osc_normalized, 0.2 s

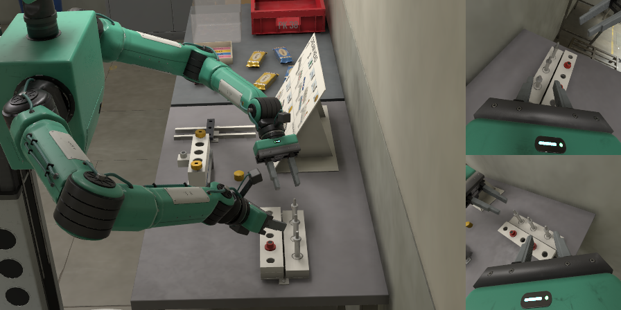R 575 -239 158, 62 51 -60, 64 -77 0, 42. L 614 -30 129, 23 -75 -62, -95 -30 1, 42. Base. Camera 558 -1699 1195, -4 86 -51, 100 2 -5

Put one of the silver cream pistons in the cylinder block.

[0.000, -0.002, -0.001, 0.000, 0.000, 0.000, 0.24, 0.061, -0.096, -0.116, -0.041, -0.005, 0.080, 0.23, 0.000, 0.000, 0.000]
